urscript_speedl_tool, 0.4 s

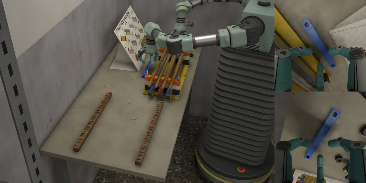R 290 1087 2108, 0 100 0, -28 0 -96, 46, tips 0 -31 133, 27 15 133, -27 16 132. L 70 1085 1799, -6 100 2, -96 -6 29, 47, tips 0 31 133, 27 -16 133, -27 -16 132. Base. Camera 1119, 0 58 81, 100 0 0

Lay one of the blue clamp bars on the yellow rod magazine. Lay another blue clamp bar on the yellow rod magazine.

speedl(in_tool([0.001, 0.000, 0.002, 0.00, 0.00, 0.00]), a=5) # right
rq_move(170) # right
set_thumb([0.000, 0.000, 0.000]) # right
set_index([0.000, 0.000, 0.000]) # right
set_middle([0.000, 0.000, 0.000]) # right
speedl(in_tool([0.000, -0.001, 0.006, -0.01, 0.01, -0.01]), a=5) # left
rq_move(171) # left
set_thumb([0.000, 0.000, 0.000]) # left
set_index([0.000, 0.000, 0.000]) # left
set_middle([0.000, 0.000, 0.000]) # left
set_base([0.000, 0.000, 0.000])
